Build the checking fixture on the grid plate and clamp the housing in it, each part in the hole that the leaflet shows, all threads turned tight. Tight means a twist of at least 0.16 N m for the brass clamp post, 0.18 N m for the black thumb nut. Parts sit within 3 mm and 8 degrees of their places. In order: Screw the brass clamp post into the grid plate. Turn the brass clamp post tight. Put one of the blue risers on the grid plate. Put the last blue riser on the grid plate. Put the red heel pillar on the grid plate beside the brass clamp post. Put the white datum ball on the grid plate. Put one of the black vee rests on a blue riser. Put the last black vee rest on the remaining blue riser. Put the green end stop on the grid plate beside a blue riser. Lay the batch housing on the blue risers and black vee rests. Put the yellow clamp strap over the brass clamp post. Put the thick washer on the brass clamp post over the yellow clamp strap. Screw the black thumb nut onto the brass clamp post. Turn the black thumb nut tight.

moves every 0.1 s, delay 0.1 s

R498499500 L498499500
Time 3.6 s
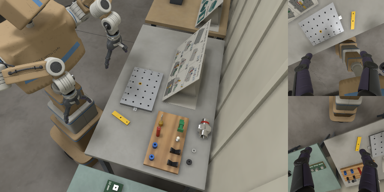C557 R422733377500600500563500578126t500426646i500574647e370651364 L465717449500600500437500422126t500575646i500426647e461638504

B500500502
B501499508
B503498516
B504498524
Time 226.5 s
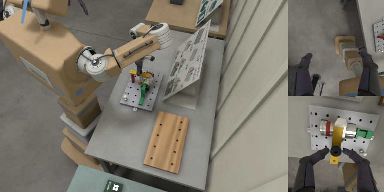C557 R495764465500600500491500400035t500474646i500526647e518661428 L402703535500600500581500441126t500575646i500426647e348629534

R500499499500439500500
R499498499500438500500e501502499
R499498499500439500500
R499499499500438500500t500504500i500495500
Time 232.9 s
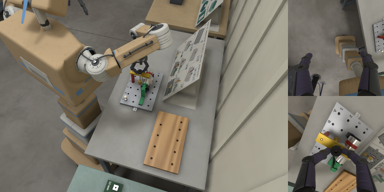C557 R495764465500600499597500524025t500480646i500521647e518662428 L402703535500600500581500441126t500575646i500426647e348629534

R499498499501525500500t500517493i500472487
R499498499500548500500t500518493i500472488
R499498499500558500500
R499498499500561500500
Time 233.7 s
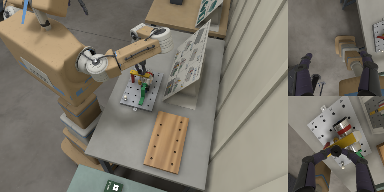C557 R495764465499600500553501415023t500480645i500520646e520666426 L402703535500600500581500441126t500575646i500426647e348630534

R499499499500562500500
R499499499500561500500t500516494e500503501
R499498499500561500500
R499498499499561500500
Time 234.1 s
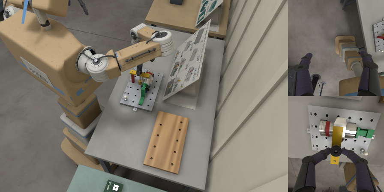C557 R495764465500600501466501406023t500480645i500520646e521669425 L402702535500600500581500441126t500575646i500426647e348630534

R499499498499561500500
R499499498500560500500e500504500
R499499498500560500500i500476490e498496503
R499498498500561500500
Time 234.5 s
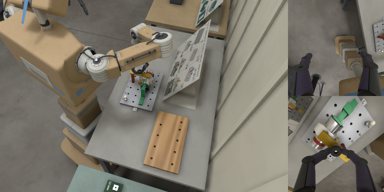C557 R495764465500600500406500467023t500480646i500519646e521671425 L402703535500600500581500441126t500575646i500426647e348630534

R499498499500562500500
R499499499500562500500e499501502
R499499498500561500500e499496502
R498498498500561500500
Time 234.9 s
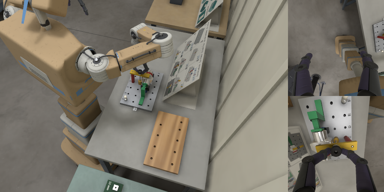C557 R495764465500600500415500553023t500480646i500520646e521671425 L402703535500600500581500441126t500575646i500426647e348630534

R498499499500561500500
R499499499500562500500t500512495i500482493e500502501
R498499499500563500500t500504499i500494499
R498499499501555500500t500499500i500501500
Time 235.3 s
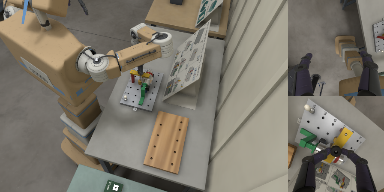C557 R495764465500600499488501599023t500480645i500520646e521671425 L402702535500600500581500441126t500575646i500426647e348630534

R499499499501514500500t500497500i500503500e500499500
R501499498500470500500t500495500i500504500
R500499499500448500500t500496500
R499499499500443500500
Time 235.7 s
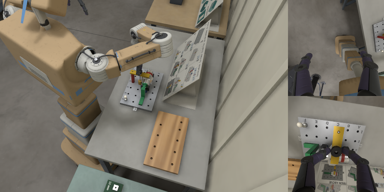C557 R495764465500600500511500599030t500477646i500523647e521671425 L402702535500600500581500441126t500575646i500426647e348629534

R499498499500443500500t500499500
R499498499500442500500i500501500e497492504
R499498499500443500500t500499500
R499498500500442500500
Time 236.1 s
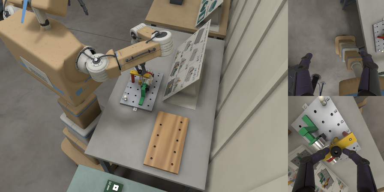C557 R495764465500600500434500575034t500474646i500525647e521669426 L402703535500600500581500441126t500575646i500426647e348629534

R499499500500442500500
R499499499500443500500t500504500i500495500e497494504
R499498499500444500500
R499498499500446500500t500504500i500495500
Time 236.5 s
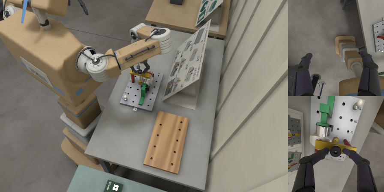C557 R495764465500600500400500501034t500474646i500525647e520666427 L402703535500600500581500441126t500575646i500426647e348629534

R499499499500466500500t500504500i500495500
R499499499500488500500t500505499i500492498
Rt500514495i500479491
Rt500521491i500469484
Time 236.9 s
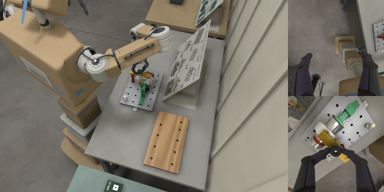C557 R495764465500600500412500452026t500478646i500520647e519665427 L402703535500600500581500441126t500575646i500426647e348629534

R499499499501502499500t500519492i500473487
R499498499500514499500i500473488
R499498499500528500500
R499498499500535500500e501502499
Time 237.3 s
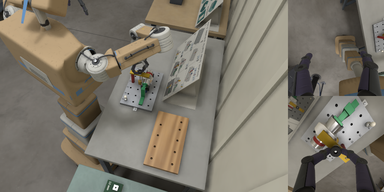C557 R495764465501600500409501459023t500479645i500519646e520665427 L402703535500600500581500441126t500575646i500426647e348629534

R499498499500536500500
R499498499500536500500
R499499499500536500500
R499499499500536500500e500502501
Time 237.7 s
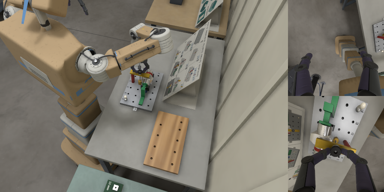C557 R495764465500600500400500509023t500479645i500519646e520667427 L402703535500600500581500441126t500575646i500426647e348630534

R499498499500533500500
R500498500501522500500
R501499501501509500500
hold
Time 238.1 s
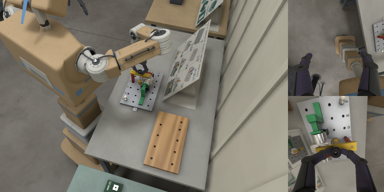C557 R495764464500600500413500550023t500479645i500519646e520668426 L401702535500600500581500441126t500575646i500426647e348629534

hold
R500498500500512499500
R500498500500525499500
R500499500500530500500
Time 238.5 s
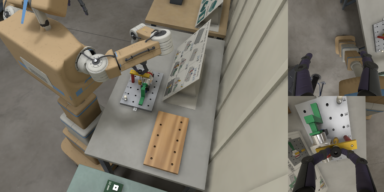C557 R495764465500600500418500557023t500479645i500519646e520668426 L402703535500600500581500441126t500575646i500426647e348629534

R499499499500529500500
R499499499500519500500
hold
hold
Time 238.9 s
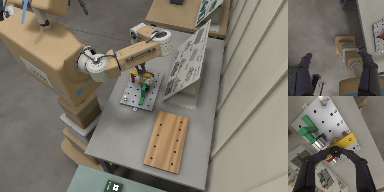C557 R495764465500600499444500583023t500479645i500519646e521670426 L402703535500600500581500441126t500575646i500426647e348629534

hold
R500498499500513499500
R500498499500526499500e499500502
R501499500500532499500
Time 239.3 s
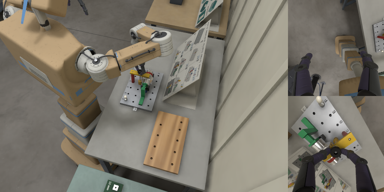C557 R494764465500600499451501587023t500480645i500519646e521670426 L402703535500600500581500441126t500575646i500426647e348629534

R502499500501532500500
R503499500501533500500
R501499499500531500500
R501499498500520499500
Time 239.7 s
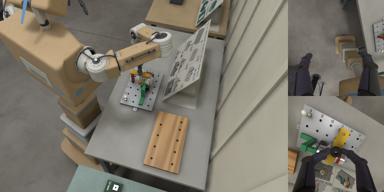C557 R495764465499600500494500600023t500480645i500519646e521671425 L402703535500600500581500441126t500575646i500426647e348629534

R502499498500508499500
hold
Rt500517494i500475489
Rt500513496i500481493
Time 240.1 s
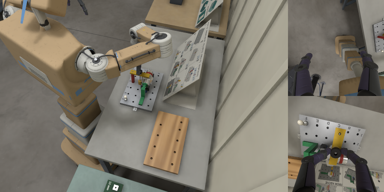C557 R494764465500600500512500599022t500480645i500518646e521672425 L401703535500600500581500441126t500575646i500426647e348629534

Rt500504499i500493498
Rt500499500i500501500
Rt500497500i500503500
Rt500496500i500503500
hold
Rt500500499
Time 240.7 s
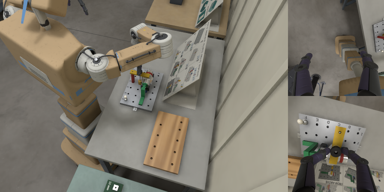C557 R495764465500600500512500599029t500476646i500522647e521672425 L402703535500600500581500441126t500575646i500426647e348629534

hold
R499498499500496500500t500501500
R499498499500479500500e499494502
R499499499500460500500
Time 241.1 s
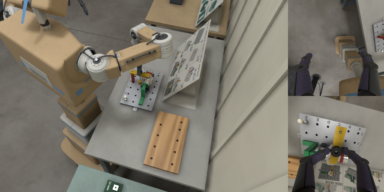C557 R495764465500600500510500599030t500476645i500523647e521672425 L402703535500600500581500441126t500575646i500426647e348629534

R499499499500451500500
R499499499500449500500
R499498499500449500500t500499500i500502500
R499498499500448500500e497493504
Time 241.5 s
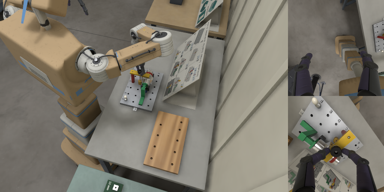C557 R495764465500600500448500585030t500476645i500523647e521670426 L402703535500600500581500441126t500575646i500426647e348629534

R499499499500449500500
R499499499500449500500t500499501
R499498500500448500500
R499498500500448500500t500504501i500495500e497493504
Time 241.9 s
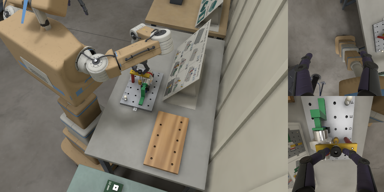C557 R495764465500600500404500527033t500475646i500525647e520667426 L402703535500600500581500441126t500575646i500426647e348629534

R499499499500449499500t500505500
R499499499500451500500t500506500i500495500
R499499499500470500500t500502499i500499499
Rt500509497i500489496
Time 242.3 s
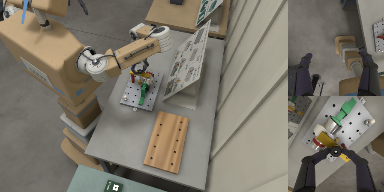C557 R495764465500600500411500454027t500478647i500521647e519665427 L402703535500600500581500441126t500575646i500426647e348630534

R498498499t500515494i500479492
R498498499500500500500t500520492i500473488
Ri500473488
Rt500518493i500477490
R498498500500502500500t500519492i500475489
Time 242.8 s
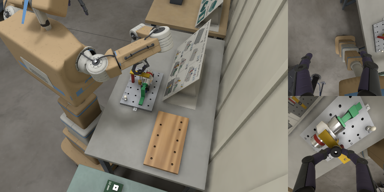C557 R495764465500600500416500446024t500479646i500520646e519665427 L402702535500600500581500441126t500575646i500426647e348630534

R498498500500512500500
R498498500501524500500t500518493i500476490
R498498499501530500500
R499498498500529500500t500515494i500480492e500501500
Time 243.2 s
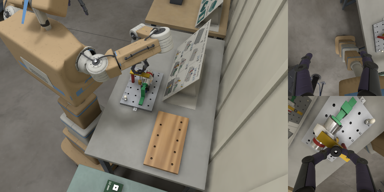C557 R495764465500600501406500466023t500480646i500519646e520666427 L402703535500600500581500441126t500575646i500426647e348629534

R499498499500519500500t500517493i500478491
Ri500477490
hold
hold
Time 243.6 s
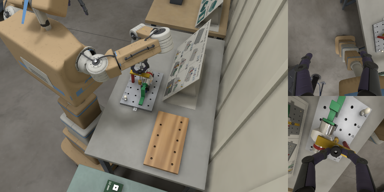C557 R495764465500600500401500487023t500479646i500519646e520666426 L402702535500600500581500441126t500575646i500426647e348630534

Rt500524489i500468484
Rt500526488i500466482
R499498499500506500500i500465481
R499498499500515500500
R499498499500522500500
R499498499500525500500
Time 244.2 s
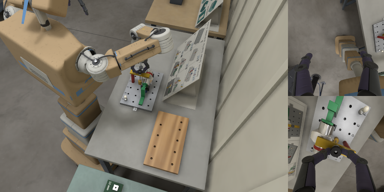C557 R495764465500600500400500496023t500480646i500519646e520666426 L402703535500600500581500441126t500575646i500426647e348630534

R499497499500525500500
R499497499500525500500
R499498499500519500500
R499497499500511500500
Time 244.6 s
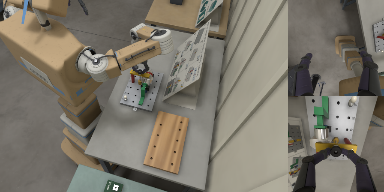C557 R495764465500600500405500530023t500480646i500519646e520668426 L402703535500600500581500441126t500575646i500426647e348630534

hold
hold
R499498500
R499498500500505499500
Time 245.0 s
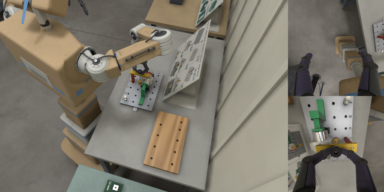C557 R495764464500600500408500539023t500480646i500519646e520668426 L402702535500600500581500441126t500575646i500426647e348630534

R499497500500515499500
R499497501500522500500e499499502
R500498502501524500500
R501498502501519500500
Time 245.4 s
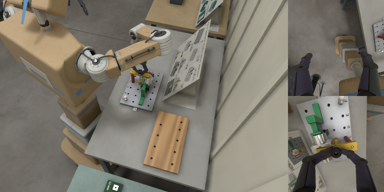C557 R495764464500600499416501554022t500481645i500519646e520668426 L402702535500600500581500441126t500575646i500426647e348630534

R501498502501511500500
R500498501
hold
hold
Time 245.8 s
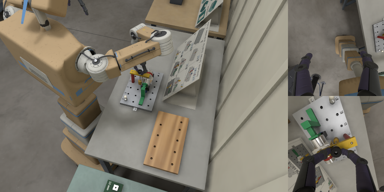C557 R495764464500600500426500568022t500481645i500519646e521669426 L402703535500600500581500441126t500575646i500426647e348630534

hold
hold
hold
R500498501500504500500
R500498501500508500500
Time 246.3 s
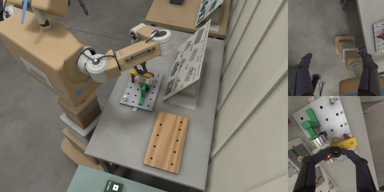C557 R495764464500600500427500568022t500481645i500519646e521669426 L402703535500600500581500441126t500575646i500426647e348630534

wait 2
R499498500
hold
Rt500519491i500472487
Rt500507498i500490497
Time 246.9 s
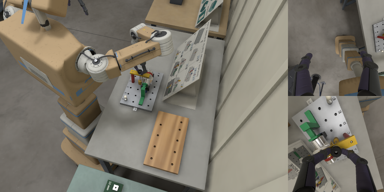C557 R495764465500600500431500572023t500480645i500519646e521669426 L402703535500600500581500441126t500575646i500426647e348630534

Rt500499500i500501500
Rt500497500i500503500
Rt500496500i500505500
Rt500491500i500509500
hold
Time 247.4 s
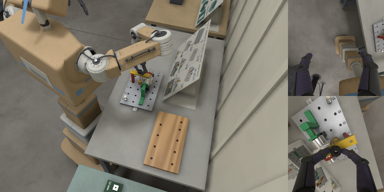C557 R495764465500600500431500573029t500476646i500522646e521669426 L402703535500600500581500441126t500575646i500426647e348629534

Rt500495500
Rt500499500
hold
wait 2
R499491499
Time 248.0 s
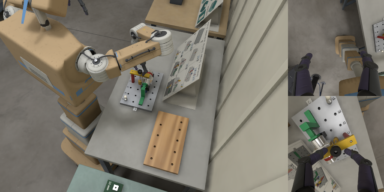C557 R495764465500600500431500573044t500469646i500530646e521669426 L402703535500600500581500441126t500575646i500426647e348629534

R500482498t500494500i500506500
R501472494t500487500i500513500
R503466487e501473485
R509466475e503468472
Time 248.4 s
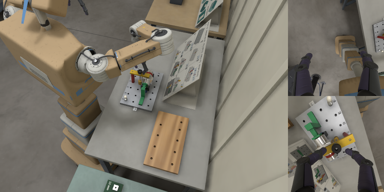C557 R495757464500600500431500573055t500464646i500535646e521665423 L402703535500600500581500441126t500575646i500426647e348629534

R513469464i500503500
R513475462
R512482466e503491464
R509489475e500490474
